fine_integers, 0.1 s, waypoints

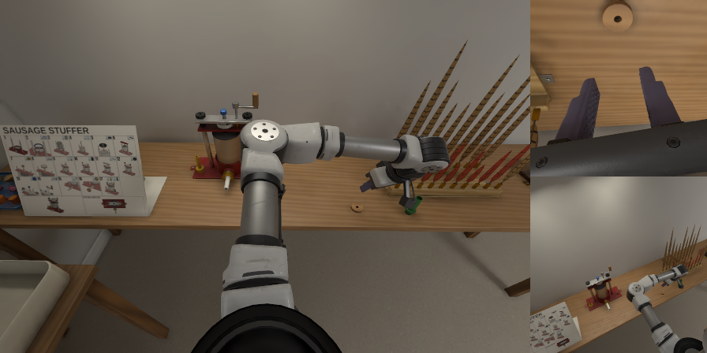R 714 -325 117, 41 11 -91, -27 96 0, 40. Base. Camera 252 1 617, 71 1 -70, 1 -100 0
71380,-32454,11733,-3657,26837,763,3994,0,0,0

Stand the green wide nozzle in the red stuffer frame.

69602,-42893,11248,-3830,26825,813,3994,-12,14,1
